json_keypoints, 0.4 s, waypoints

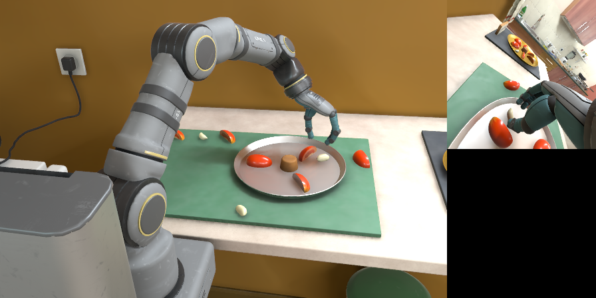R 492 -279 953, 0 0 -100, -34 -94 0, 30, tips 13 18 105, 18 60 106, 3 61 106. Base. Camera -423 -284 1461, 83 22 -51, 22 -97 -5
{"arm": {"points": [492.7, -279.2, 1073.1, 500.9, -255.6, 953.1, 483.7, -303.0, 953.2], "thumb": [12.5, 17.7, 104.9], "index": [17.7, 60.4, 105.6], "middle": [3.3, 60.9, 105.7]}, "base": [0.0, 0.0, 0.000]}

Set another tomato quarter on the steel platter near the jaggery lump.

{"arm": {"points": [491.4, -337.8, 1077.6, 486.4, -312.9, 957.5, 495.3, -363.0, 957.6], "thumb": [12.6, 17.8, 104.9], "index": [17.4, 60.7, 105.7], "middle": [3.3, 61.0, 105.7]}, "base": [-0.1, 0.0, 0.000]}
